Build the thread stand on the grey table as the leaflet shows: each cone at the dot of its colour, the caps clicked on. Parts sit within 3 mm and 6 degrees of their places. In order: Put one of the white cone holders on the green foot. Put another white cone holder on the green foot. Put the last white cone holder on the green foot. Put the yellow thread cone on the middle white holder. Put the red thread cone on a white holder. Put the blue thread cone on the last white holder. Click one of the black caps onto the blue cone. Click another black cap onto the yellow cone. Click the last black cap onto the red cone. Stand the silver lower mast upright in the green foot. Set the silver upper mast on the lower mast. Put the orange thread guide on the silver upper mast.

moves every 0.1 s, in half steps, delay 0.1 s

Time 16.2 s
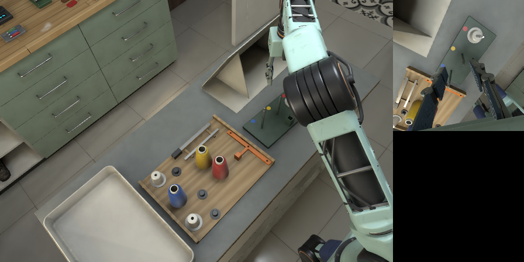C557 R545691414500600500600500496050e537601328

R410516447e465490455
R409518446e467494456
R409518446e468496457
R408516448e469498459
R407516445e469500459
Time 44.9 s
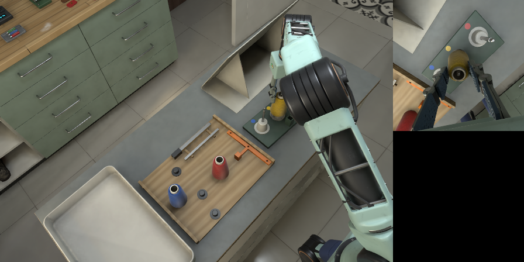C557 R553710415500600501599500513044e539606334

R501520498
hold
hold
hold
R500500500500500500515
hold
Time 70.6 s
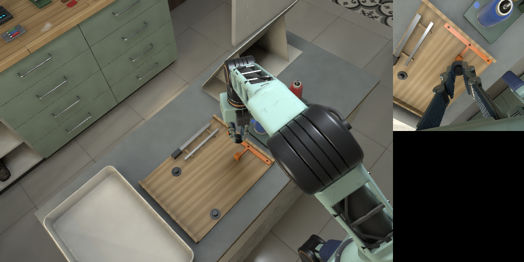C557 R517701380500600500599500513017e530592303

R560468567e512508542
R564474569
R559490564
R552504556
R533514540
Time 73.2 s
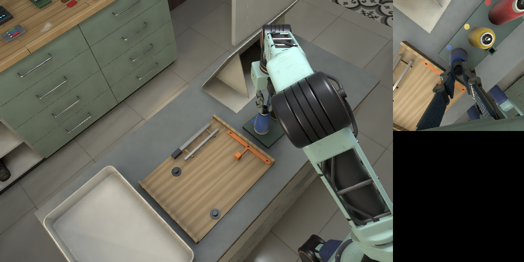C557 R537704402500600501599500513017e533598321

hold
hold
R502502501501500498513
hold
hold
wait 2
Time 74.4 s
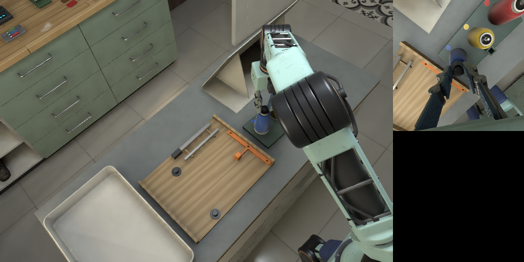C557 R537703402500600501599499513029e533598320

R476458490
R446460474
R425478462
R415502456
R410520456
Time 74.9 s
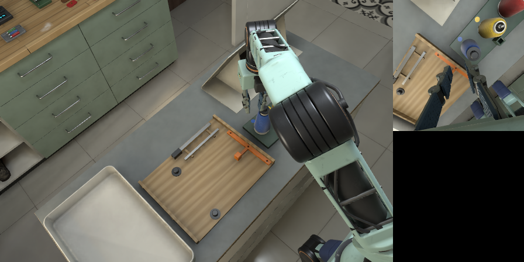C557 R522696394501600501599499513030e529595311

R412530457
R414534458e463520476
R413538455499500502500e460524477
R412538457
R416538459499500502500
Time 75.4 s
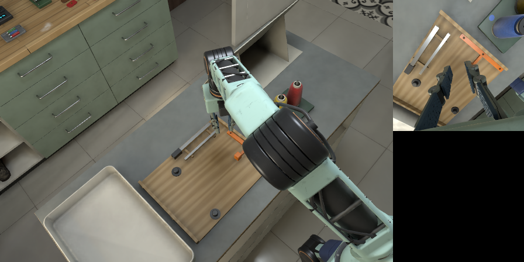C557 R498706383501600501599499513030e519601304

R417538460
R415540456
R414538458
R416538459e461538480
R417540460
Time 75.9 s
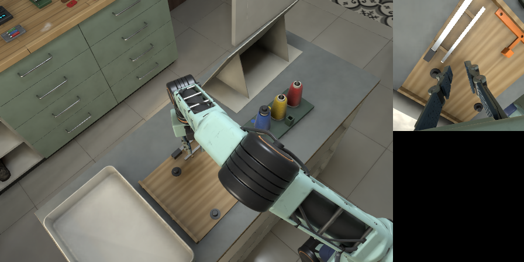C557 R475716371501600500599499513030e509609299

R427538462
R441534470
R463530481
R478522491
hold
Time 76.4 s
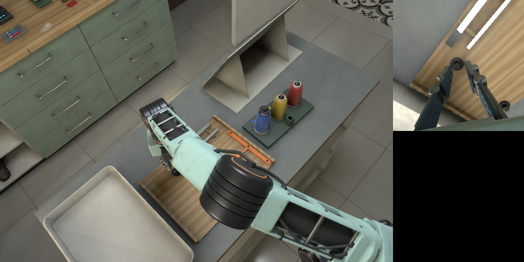C557 R461725365501600500599499513030e503617297

hold
hold
hold
R501516498
R503532499
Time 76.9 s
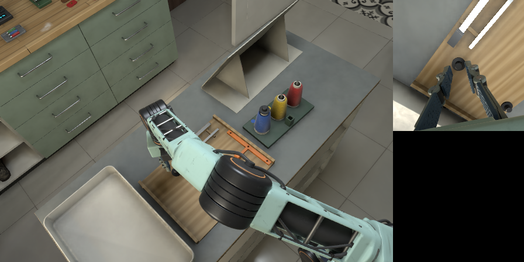C557 R461726364500600500599500513030e503618297

R503536499
R500530500
R500518500
hold
hold
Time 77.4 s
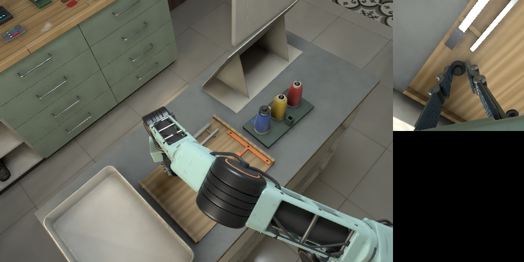C557 R461733364500600500599500513030e502621298

hold
R500500500500500500470
hold
hold
hold
hold
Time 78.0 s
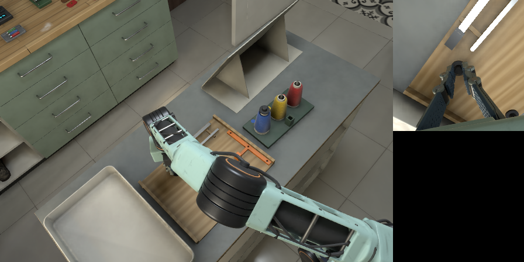C557 R461733364500600500599500513017e502620298

hold
R505492503
R516478508
R534462517
R552454529e521468507
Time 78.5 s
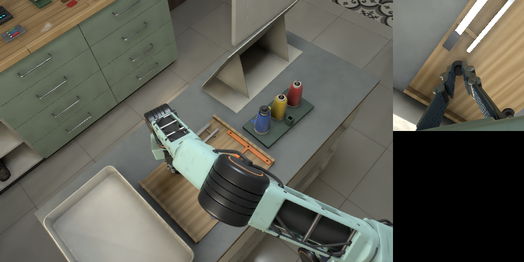C557 R465728366500600500599500513016e504617299

R567450539
R575454543
R578456545
R580454546
R577456542
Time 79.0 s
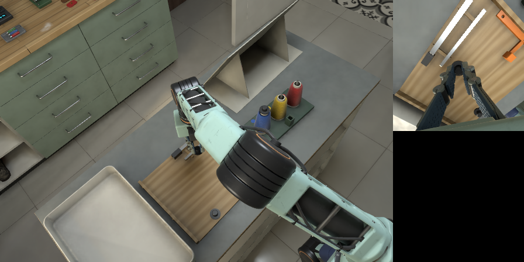C557 R485715378499600500599501513016e514606303

R577456542e529476517
R576456544
R575456543
R576458544
R580458546
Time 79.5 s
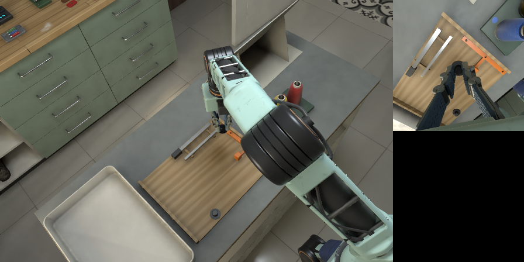C557 R506703389500600500599500513016e523599309

R582462547
R582466547e527494530
R583472548e524500532
R583482548
R587488549
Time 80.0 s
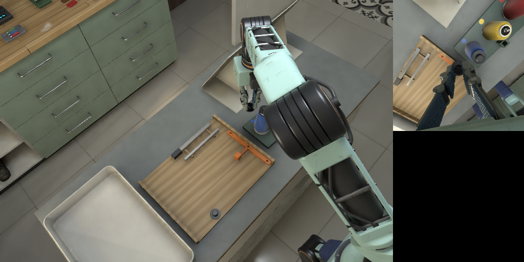C557 R529694402500600500599500513016e531598318

R587494549
R583502548
R576508544
R559514535
R540518523
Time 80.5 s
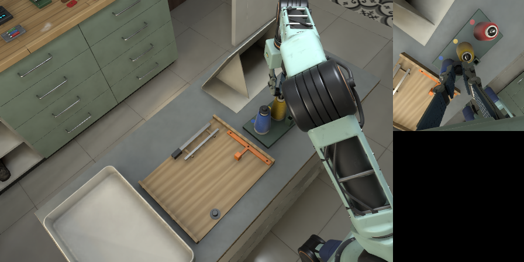C557 R551695414500600500599500513016e539601330

R520516510
R507508504
hold
hold
R499510497e493504501
R499520497e492508503
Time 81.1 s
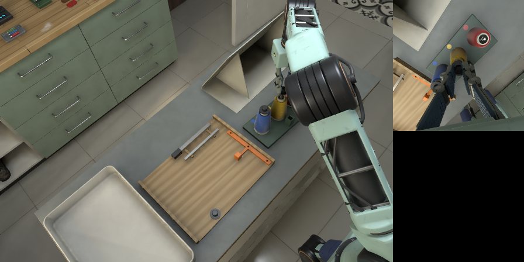C557 R553698415500600501599500513016e540602331

R498522499e494508503
R500520500e497506505
R501518498e497506505
R501518498e497506505
R500516500e497506505
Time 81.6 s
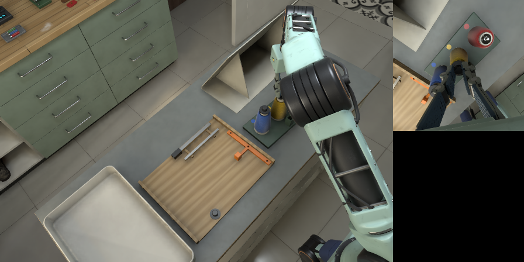C557 R553703415500600501599500513016e539604333

R500518500e497506505
R502518501e497506505
Re498506504
R503512499
R501506498
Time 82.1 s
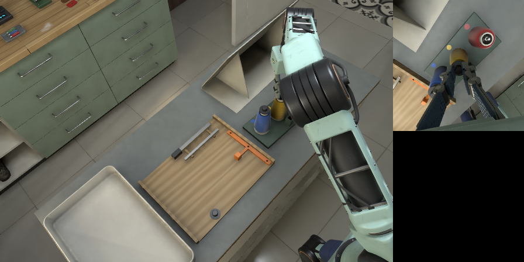C557 R553704415499600501599500513016e539604333

R503502499
R503498499
hold
R503498499500500500500
hold
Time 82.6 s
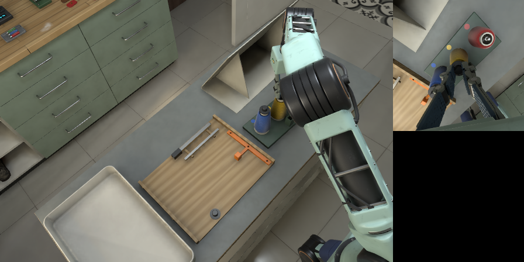C557 R553704415499600501599500513016e539604332

hold
R503498499498500499513
hold
R500498500500500500500
hold
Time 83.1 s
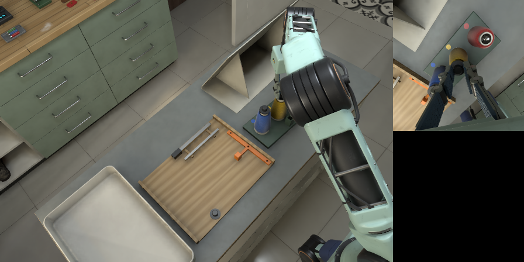C557 R553703415500600500599500513030e539604333

R496490498
R495472493
R483460476
R466462449
R453474429
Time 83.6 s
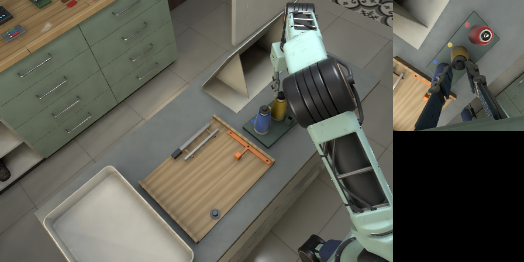C557 R550697411499600501599501513030e539598325

R446488421e483464428
R444500417e483470428
R444508417
R446512418
R444518417
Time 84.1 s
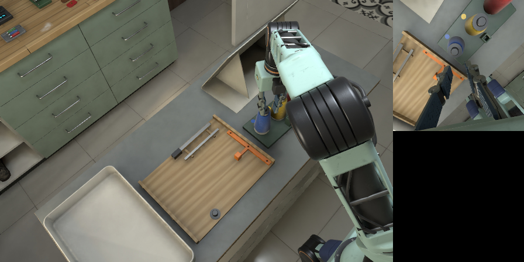C557 R535696389499600501599501513030e536589306

R446524418
R446530421
R446534421e487494455
R446536421
R446536421
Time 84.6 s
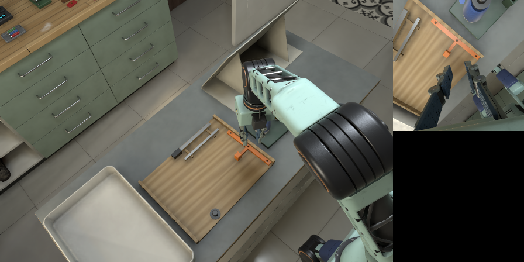C557 R520704367500600501599500513030e534586293

R448536422
R449536424
R446536421
R446536421
R447538419e478514459
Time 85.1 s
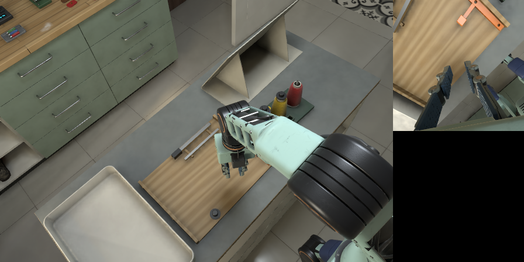C557 R505714346500600500599500513030e531587283

R449538424
R454536431
R464532448
R477528466
R487518482
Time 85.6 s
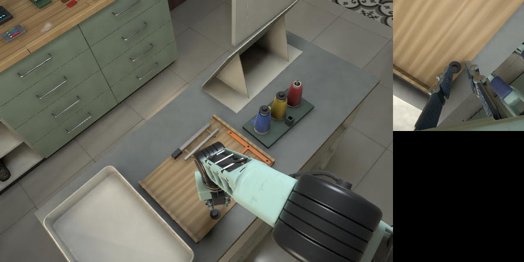C557 R493724328500600500599500513030e525591275

hold
hold
hold
hold
R500518500
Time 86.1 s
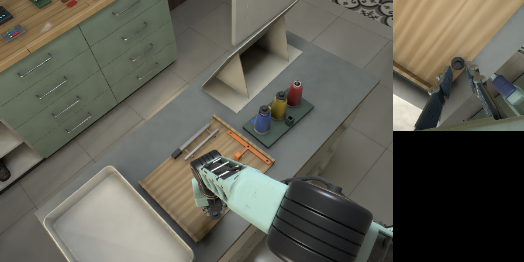C557 R492725326500600500599500513030e524591275

R499534502
R499536502
R499528502
R501516498500500500500
hold
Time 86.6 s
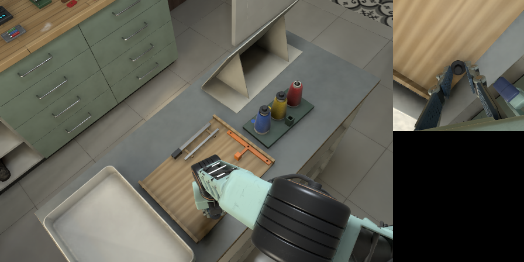C557 R492732327500600500599500513030e520595277

hold
R500500500500500500470
hold
hold
hold
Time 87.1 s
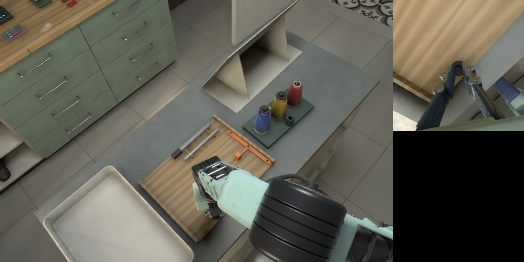C557 R492733327500600500599500513017e520595277

hold
hold
R502498501
R508484511
R516470522
R530460542
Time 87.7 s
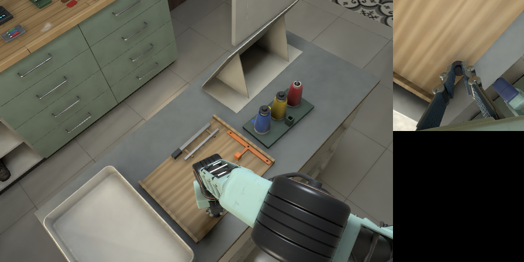C557 R494729329500600500599500513017e522593278

R544458559e523482521
R552458570
R555460573
R555460576
R556460579
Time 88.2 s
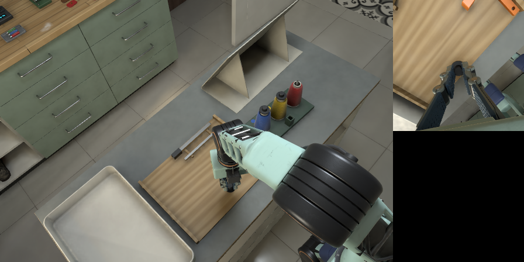C557 R508718347499600500599501513017e530588286

R555462576
R555462573
R555460576e510500532
R555462576
R554462575
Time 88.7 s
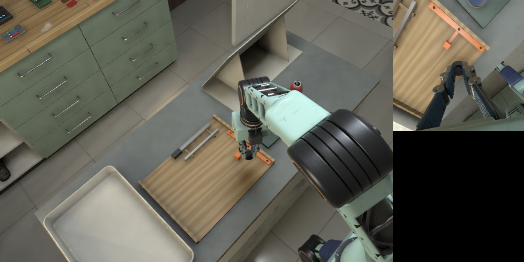C557 R523707368500600500599500513017e534587296

R554462575
R555462576
R555462573
R555464573e506516546
R557466577e503520551
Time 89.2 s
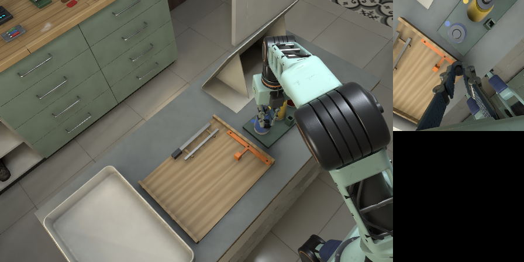C557 R539696389500600500599500513017e537589309

R556472579
R559476582
R560482580
R560488580
R559496582
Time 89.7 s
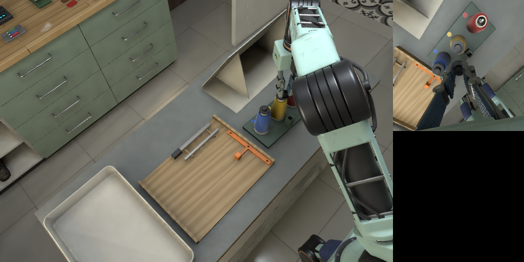C557 R555690410500600500599500513017e542597327

R558504579
R555516573e525550569
R545528561502500501500
R529532540
R513530518
